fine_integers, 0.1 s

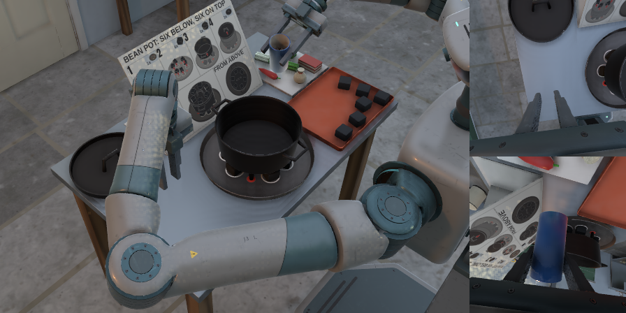R 633 -158 177, 8 85 -53, -99 -1 -16, 59. L 514 363 184, 1 0 -100, -1 -100 0, 29. Base. Camera -73 797 1040, 45 -50 -74, -74 -67 0
63263,-15845,17687,-16507,14883,7397,5872,51396,36302,18417,31383,-89,101,2949,0,0,0

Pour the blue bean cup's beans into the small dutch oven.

62016,-10348,16797,-18892,14440,5934,4861,51357,36296,18456,31376,-90,121,2949,2,2,1
